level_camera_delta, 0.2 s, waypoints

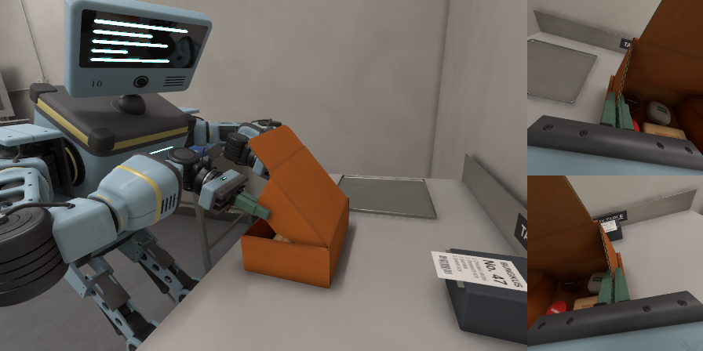R -16 233 503, 84 40 -36, -40 0 -92, 3. L 83 240 724, 84 41 -36, -39 -1 -92, 2. Base. Camera 376, -2 30 95, 100 8 0

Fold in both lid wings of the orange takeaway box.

R500500500500500500498 L500502499501501502498 B500500500
